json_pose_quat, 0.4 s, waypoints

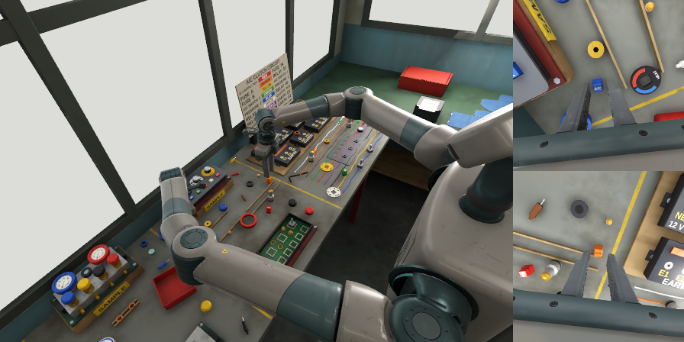R 694 -224 67, 0 0 -100, 15 -99 0, 30. L 789 158 35, 1 0 -100, -95 31 0, 30. Camera 166 483 907, 47 -56 -69, -81 -59 -7
{"right": {"position": [0.694, -0.224, 0.067], "rotation": [0.002, -0.997, -0.076, 0.002], "gripper": 0.030}, "left": {"position": [0.789, 0.158, 0.035], "rotation": [0.003, -0.586, 0.810, -0.001], "gripper": 0.030}}

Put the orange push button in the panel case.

{"right": {"position": [0.695, -0.223, 0.033], "rotation": [0.002, -0.997, -0.075, 0.001]}}
